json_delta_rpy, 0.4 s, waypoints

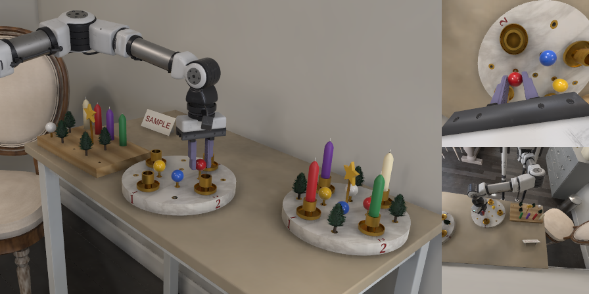R 660 -350 72, 0 -1 -100, -87 50 -1, 28. Base. Camera -251 -1058 575, 76 54 -37, 59 -80 5

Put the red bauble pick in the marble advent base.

{"arm": {"position": {"x": -0.1, "y": -0.1, "z": -10.3}, "grip": 0.38}}
